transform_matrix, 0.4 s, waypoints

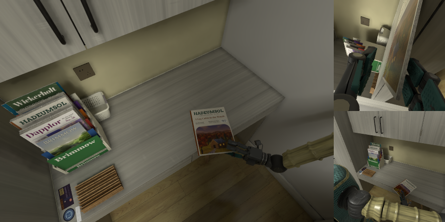R 538 -332 10, 77 64 0, 0 0 -100, 52. Base. Camera 340 66 909, 52 -20 -83, -46 -89 -7
matrix: 0.642 0.002 0.767 0.538 -0.766 -0.005 0.642 -0.332 0.005 -1.000 -0.002 0.010; gripper: 0.052
base: 0.000 0.000 0.000

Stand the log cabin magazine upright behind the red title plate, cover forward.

matrix: 0.796 0.002 0.605 0.534 -0.605 -0.004 0.796 -0.362 0.004 -1.000 -0.002 0.009; gripper: 0.012
